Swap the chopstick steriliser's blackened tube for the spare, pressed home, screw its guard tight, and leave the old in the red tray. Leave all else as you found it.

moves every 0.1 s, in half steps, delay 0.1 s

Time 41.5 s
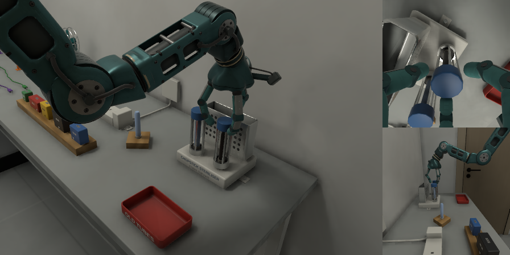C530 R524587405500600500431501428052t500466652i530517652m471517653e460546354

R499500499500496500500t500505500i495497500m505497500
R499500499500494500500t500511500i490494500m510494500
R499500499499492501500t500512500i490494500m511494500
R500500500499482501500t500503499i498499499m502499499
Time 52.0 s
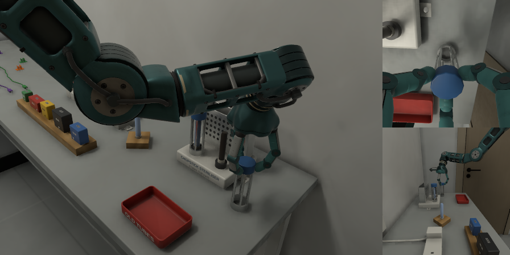C530 R533597379500600500533500406033t500476651i522513651m479512651e475540344

R500502500500496500500t500511496i486491494m514492494
Rt500499500i500500501m500500501
Rt500499500i501500500m499500500
Rt500499500i501501500m499501500
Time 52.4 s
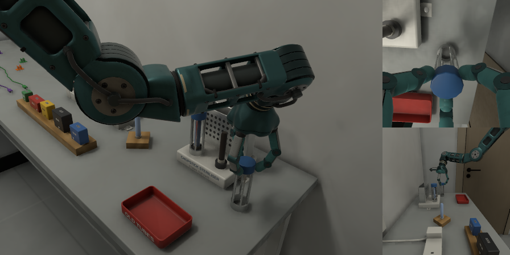C530 R533597379500600500535500406036t500474652i524514652m478513652e476540344

Rt500499499i501501499m499501499
Rt500495500i504502500m495503500
Rt500491500i506504500m492504500
Rt500492501m493504501
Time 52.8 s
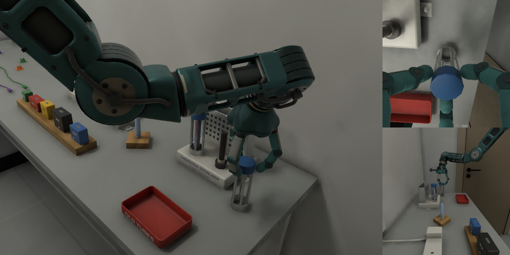C530 R533597379500600500535500406043t500471651i526515652m475515651e476540344

Rt500496501m496502501
R500494500
R499476499504498493500
R496458496508496485500
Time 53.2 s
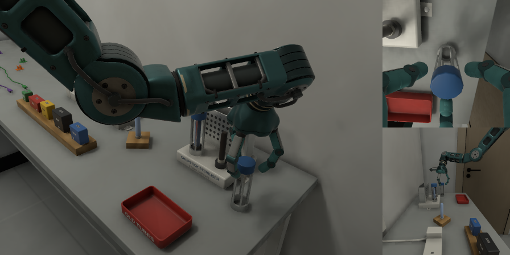C530 R533596379500600500535500406054t500465652i531518652m469518652e476540344

R489468491512494478500
R485486490516492471500
R485498487519492468500
R486500488519492468500
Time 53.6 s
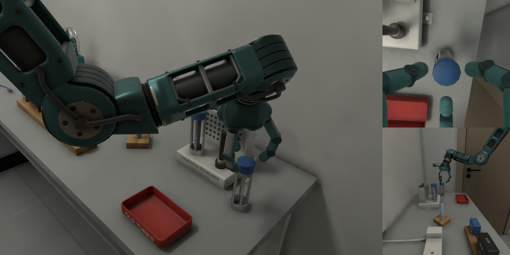C530 R532591378516598509539502408054t500465652i531518652m469518652e466546340

R489500488517492468500
R489500491518492467500
R488500490519492468500
R486502488519492468500
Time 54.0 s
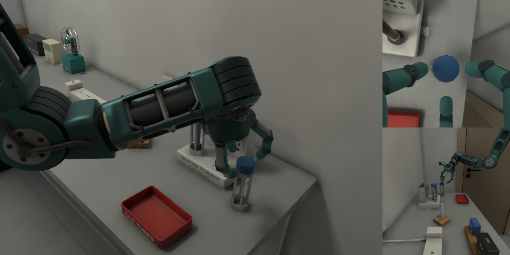C530 R529590375540588526546505411054t500465652i531518652m469518652e452552335

R489502488518494467500
R488502490518494467500
R484506498518492467500
R481512512518490467500
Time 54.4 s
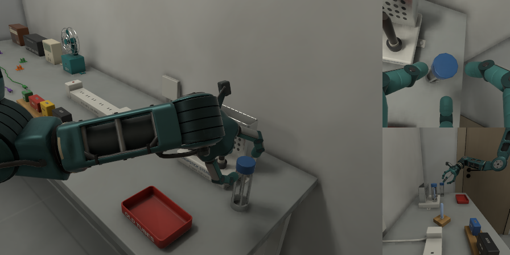C530 R527590374556573538551505414054t500465652i531518652m469518653e439555331

R472526537518490467500
R461540561519490468500
R455546575519490468500
R457546574517492468500
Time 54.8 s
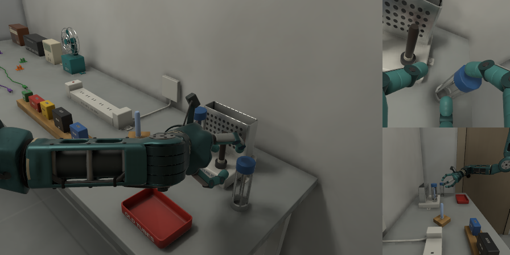C530 R521596383569549553559504419054t500465652i531518652m469518653e428556330

R464540558514494474500
R473528542510494482500
R487514524505496490500
R497504508502498496500
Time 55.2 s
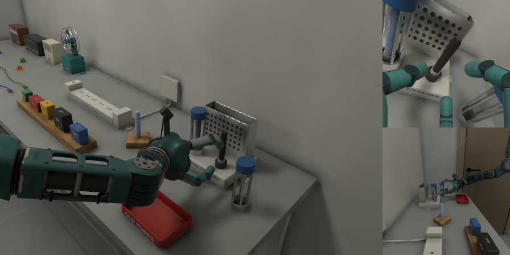C530 R514603395574532559562500422054t500465652i531518652m469518653e425556330

hold
R500500500
R503500503t500503500i498499500m502499500
R519500515t500505500i496498500m504497500
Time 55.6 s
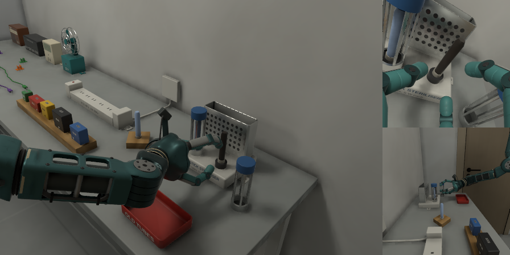C530 R514603395574531560563500422054t500465652i531518652m469518653e425556330

R537500528
R543498531t500505500i497498500m504497500
R537500525t500505500i497498500m504497500
R526500516t500505500i497498500m504497500
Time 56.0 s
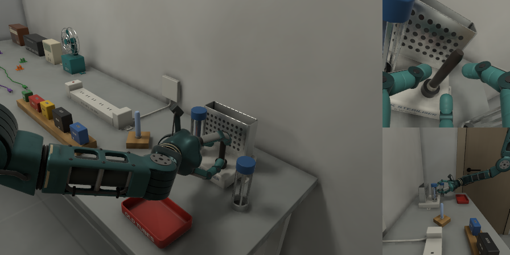C530 R521603400574531560563500422044t500471652i527516652m474515652e432556332

R517498509t500505500i497498500m504497500
Rt500505500i497498500m504497500
R503500500t500505500i497498500m504497500
Rt500505500i497498500m504497500
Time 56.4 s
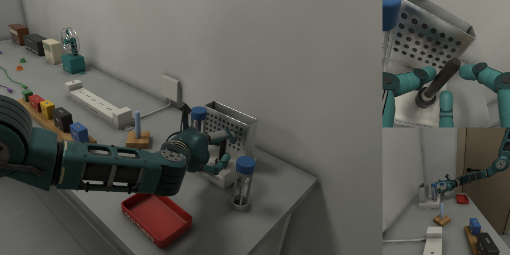C530 R524603402574531560563500422034t500477652i524514652m479512653e437556334

Rt500499500i497498501m504497500
Rt500499500i497498501m505497500
Ri496498501m505497500
Ri495497500m505497500
